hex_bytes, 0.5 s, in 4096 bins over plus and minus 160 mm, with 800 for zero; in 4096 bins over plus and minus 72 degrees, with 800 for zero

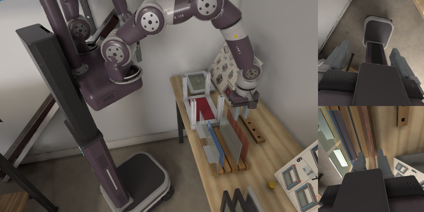R 270 594 607, 0 100 1, 99 0 13, 29. L -201 490 1051, 0 100 0, 64 0 -77, 94. Base. Camera 813, -7 64 77, 99 12 0

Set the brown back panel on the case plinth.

7FE8008EB8027F37FFCAD803806800800800800000800800800
